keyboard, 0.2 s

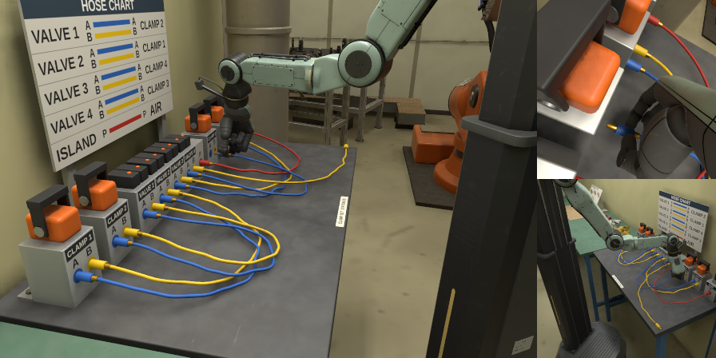R -125 418 1148, -26 90 -36, 30 42 85, 0, tips 20 47 127, 24 74 130, 8 55 75, -14 52 67. Base. Camera 462, 0 39 92, 100 0 0

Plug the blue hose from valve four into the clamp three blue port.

> f1 e1 l1
